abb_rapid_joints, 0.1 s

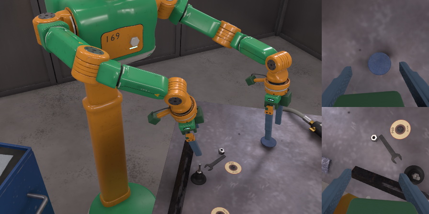R joints 91 0 -114 63 122 -52 -5, 392 86 947, -7 41 -91, 81 -51 -29, 80. L joints 56 43 -46 56 56 -83 24, 460 342 913, 15 5 -99, 36 -93 1, 80. Torso joints 870. Camera 898 -372 1579, -66 44 -61, 55 83 0
T_ROB_R: MoveAbsJ [90.9,0.4,-113.7,62.7,121.5,-51.7,-5.0], vmax, fine, tool0;
T_ROB_R: g_MoveTo 80.0;
T_ROB_L: MoveAbsJ [56.2,43.3,-45.9,56.1,56.1,-83.0,24.3], vmax, fine, tool0;
T_ROB_L: g_MoveTo 80.0;
Set_torso [869.8];

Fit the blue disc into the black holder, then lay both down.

T_ROB_R: MoveAbsJ [94.1,-2.3,-120.4,60.8,119.4,-48.9,-3.6], vmax, fine, tool0;
T_ROB_L: MoveAbsJ [56.4,43.4,-45.8,56.3,56.2,-83.3,24.4], vmax, fine, tool0;
Set_torso [868.7];
